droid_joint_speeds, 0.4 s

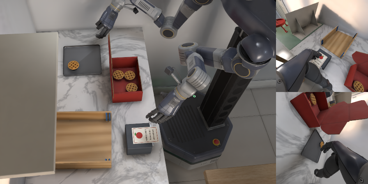R joints 34 27 -3 95 37 -90 -100, 534 -360 131, 52 -32 -79, 41 91 -10, 68, tips 14 5 124, 24 88 125, 7 88 125, -10 41 66, -21 39 59. L joints -57 56 75 130 -39 -101 6, 430 192 216, 20 -50 -84, -70 -68 23, 96, tips 15 12 123, 21 -106 124, 4 -106 125, -13 -107 122, -28 -104 102. Torso joints 557. Base. Camera 758 767 1321, -21 -50 -84, -95 30 6

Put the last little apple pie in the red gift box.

[-0.22, 0.45, -0.09, -0.80, 0.22, 0.20, -0.27, 0.29, 0.000, 0.000, 0.000, 0.000, 0.000, 0.000, 0.000, 0.000, 0.000, 0.000, 0.000, 0.000, 0.000, 0.000, 0.000, 0.00, 0.00, 0.00, 0.00, 0.00, 0.00, 0.00, 0.00, 0.000, 0.000, 0.000, 0.000, 0.000, 0.000, 0.000, 0.000, 0.000, 0.000, 0.000, 0.000, 0.000, 0.000, 0.000, 0.000, 0.000, 0.000, 0.000]
